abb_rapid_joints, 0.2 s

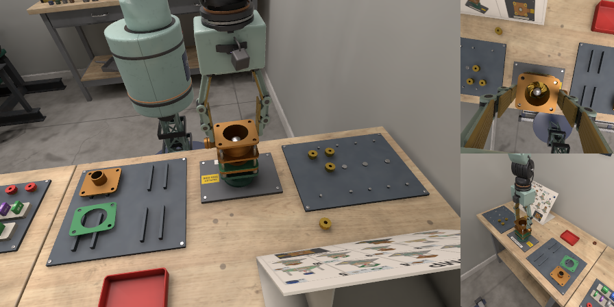R joints 68 36 118 0 26 22, 277 -620 175, 0 0 -100, -100 0 0, 101. Torso joints 243. Camera 234 -1087 563, 4 70 -71, 99 -12 -7
MoveAbsJ [68.3,35.8,117.8,0.1,26.4,21.9], vmax, fine, tool0;
g_MoveTo 101.5;
Set_torso [243.1];

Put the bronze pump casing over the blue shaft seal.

MoveAbsJ [68.2,37.6,118.0,-0.3,24.6,22.3], vmax, fine, tool0;
g_MoveTo 91.2;
